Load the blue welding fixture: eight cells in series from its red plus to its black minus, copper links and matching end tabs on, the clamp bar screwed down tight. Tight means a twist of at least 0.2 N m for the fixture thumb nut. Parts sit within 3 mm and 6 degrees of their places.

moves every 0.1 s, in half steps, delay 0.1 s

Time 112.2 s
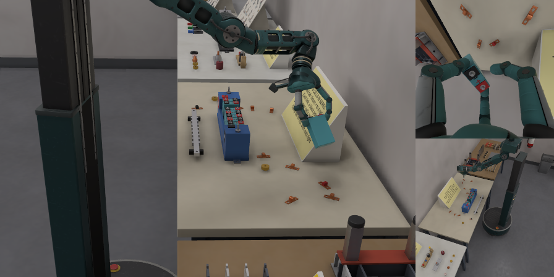C526 R586660623522590463549522584049t500461653i517510648m465520653e519599640

R441496594482426555500m522493494
R438492598482426553500m522493494
R436490602484422553500m522493494
R435488605487422550500m522493494
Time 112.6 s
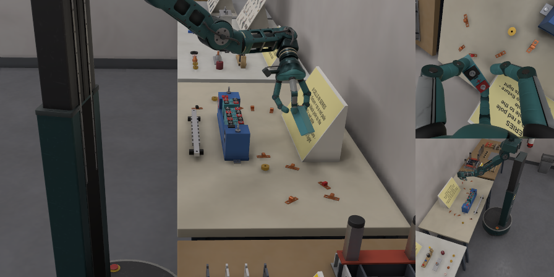C526 R573659643507591459487542590049t500461653i517510648m465520653e509605650

R431488607491420550500m522494494
R431486605493418550500m522494494
R432484603495418547500m522494494
R432484599497418545500m522494494
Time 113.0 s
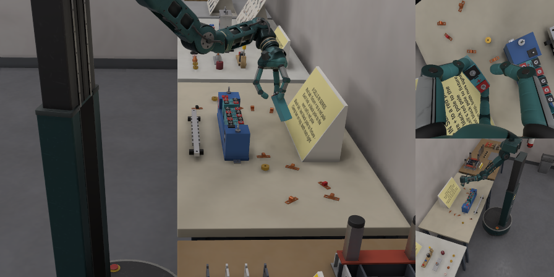C526 R559657665500589454426531560049t500461653i517510648m465520653e496611657

R433486595498416545500m522494494
R434488590500416544500m522494494
R436490588500416542500m522494494
R438494584502416540500m522494494
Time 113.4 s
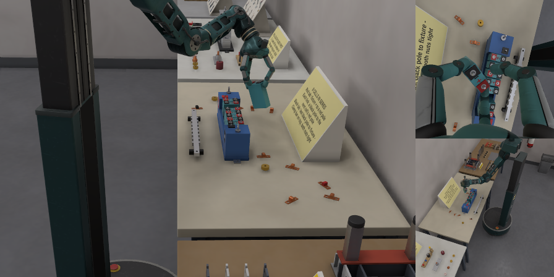C526 R543654687500588453400498497049t500461653i517510648m465520653e487613661

R444502575501424536500m522494494
R452510560500436530500m522494494
R467520539501458520500m522494494
R483526519502478512500t499515496m522494494
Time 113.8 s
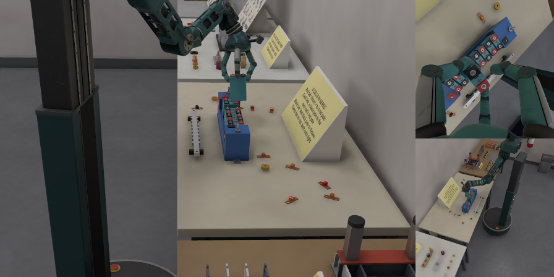C526 R533656700503588453414478453049t500461653i517510648m465520653e483614664

R495518505501492506500t499515496m523494494
Rt499515496m523494494
Rt499515496m523494494
R500498500m523494493
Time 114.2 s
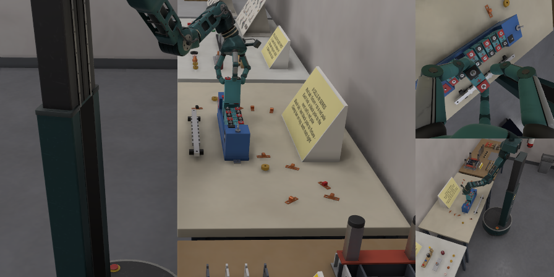C526 R532659701503588453417476450049t500461653i517510648m465520653e483614663

Rm523494493
R500502498502500500500t499514496m523494494
R502508498504500501500m523494494
R502524498t499515496m523494493
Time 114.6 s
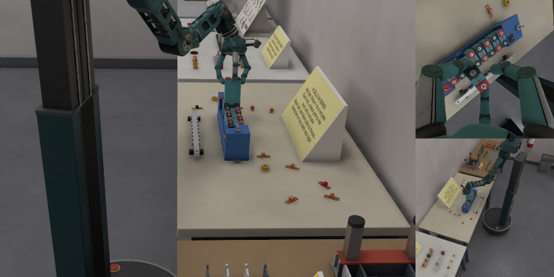C526 R532659701503589454417476450049t500461653i517510648m465520653e483615663

R502540498t499515496m523494493
R500554500t499515496m523494493
R500560500t499515496m523494493
R500554500t499515496m523494493
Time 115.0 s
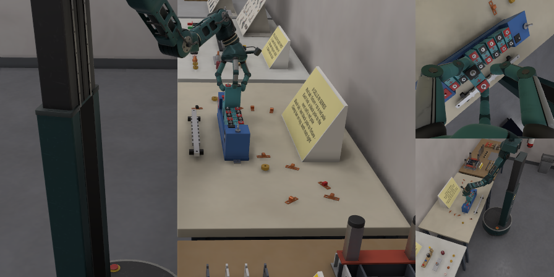C526 R533671701502589454417476450049t500461653i517510648m465520653e482615662

R500548500t499515496m523494493
R500548500t499515496m523494493
R500550500t499515496m523494493
R500542500t499515496m523494493
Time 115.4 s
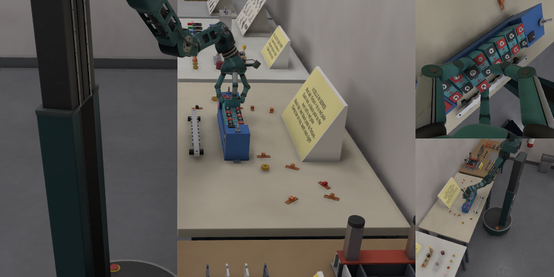C526 R533682701502589454417476450049t500461653i517510648m465520653e483614663

R498528500t499515496m523495493
R498512500t499515496m523495493
R500502500t499515496m523495493
R500500500t499515496m524495493
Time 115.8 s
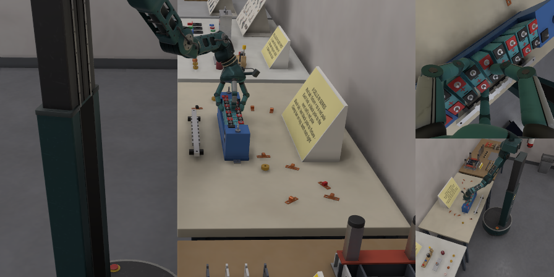C526 R533685701502589455417476450049t500461653i517510648m465520653e483614663

Rt499515496m524495493
R500502500t499511497m517494496
Rt500504499m506499499
R500502500t500499500m499500500
Rt500499500i501501500m499501500
Rt500498500i502501500m499501500
Rt500498500i503502500m498501500
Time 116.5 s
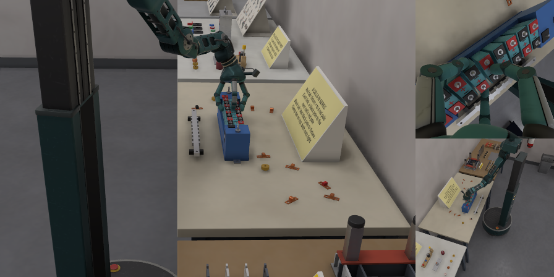C526 R533686701502589455417476450052t500459653i518510648m463521653e483614663

R500496500t500494500i508505502m496503500
R500480500t500494500i516509504m494503500
R502462498t500497500i516509504m497502500
R505454491502506500500t500501500i513507503m500500499
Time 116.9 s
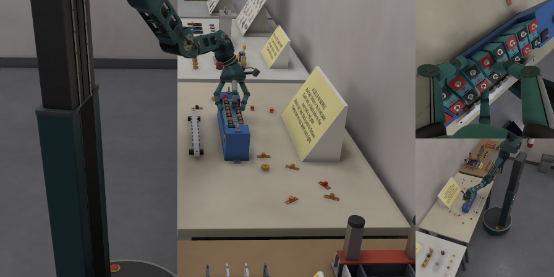C526 R533683701502589455417476449068t500453653i528516650m459524653e483615662

R511454478506512497500t500503500i498499501m503498500
R527460452513526492500t500508500i490494501m507496500
R543468421518542487500t500512500i490494500m510494500
R555480395524554484500t500512500i490494500m510494500
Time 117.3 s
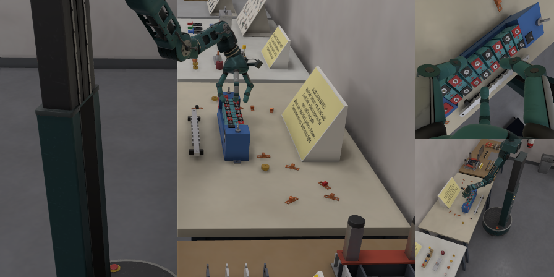C526 R537674694500592461410483460062t500458653i529517653m463522652e482620654

R559492380528558482500t500513500i490494500m510494500
R558506372527558480500t500513500i495497500m510494500
R554514371523558478500t500511500i495497500m510494500
R548522374519556481500t500506500m509495500
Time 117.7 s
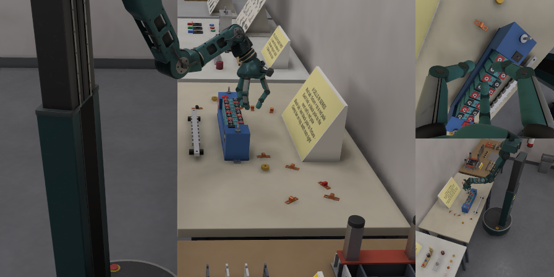C526 R550674666501598483400502504033t500477653i520511653m476514653e480627637

R546526374520556483500t500503500m505497500
R546530374520554483500t500502499i498499499m502499499
R544534372518554485500t500501500i500500499m502499500
R542536371518556487500i501500500
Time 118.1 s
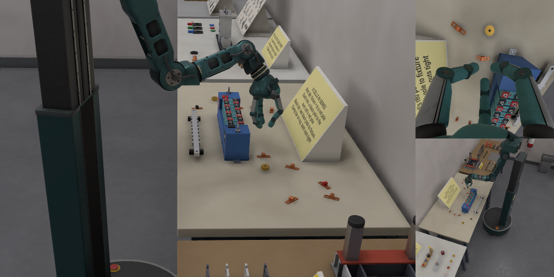C526 R560680640508600496411509544025t500480652i517510652m481511652e478630626

R542536373521556489500t500499500i501500500
R540538373521556489500
R538540373521556491500
R534546376523556493500
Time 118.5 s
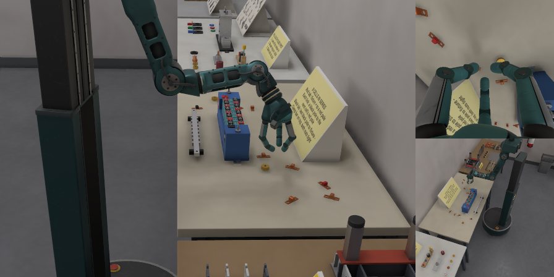C526 R568688613516598507437505577025t500479652i518510652m482510653e482629618

R531548378525556494500
R523548394526552496500
R517542411524546497500
R509534440520534497500
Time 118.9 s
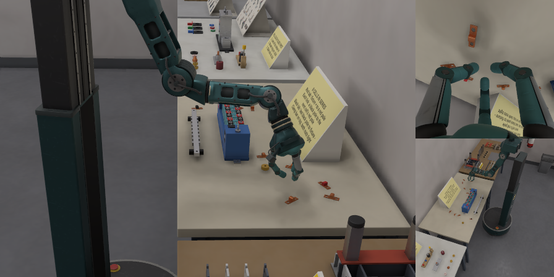C526 R573697593523596517466491594025t500479652i518510652m482510653e492625609

R504522461514524500500
R500512484506512501500
hold
hold
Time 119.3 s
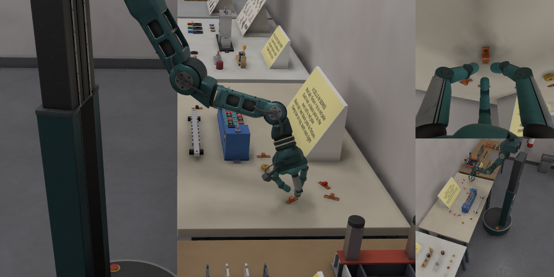C526 R574701586526594522480483596025t500479652i518510652m482510653e495623605

hold
R500514500
R500526502
R500528502
